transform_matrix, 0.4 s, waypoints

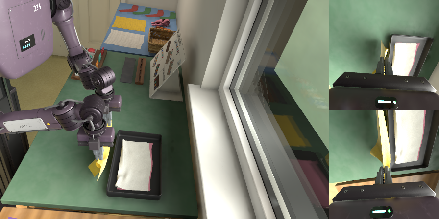R 431 -134 137, 9 3 -100, 96 26 10, 2. L 386 40 137, 10 2 -99, 96 25 10, 2. Base. Camera 693 -688 846, -10 78 -61, 96 25 16
right matrix: -0.258 0.961 0.095 0.431 0.966 0.257 0.026 -0.134 0.001 0.098 -0.995 0.137; gripper: 0.002
left matrix: -0.252 0.963 0.100 0.386 0.968 0.251 0.024 0.040 -0.002 0.103 -0.995 0.137; gripper: 0.002
base: 0.000 0.000 0.000

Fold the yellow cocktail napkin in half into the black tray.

right matrix: -0.255 0.962 0.096 0.432 0.967 0.255 0.019 -0.134 -0.006 0.098 -0.995 0.138; gripper: 0.000
left matrix: -0.252 0.962 0.101 0.386 0.968 0.250 0.031 0.040 0.004 0.105 -0.994 0.137; gripper: 0.000
base: 0.000 -0.001 -0.001
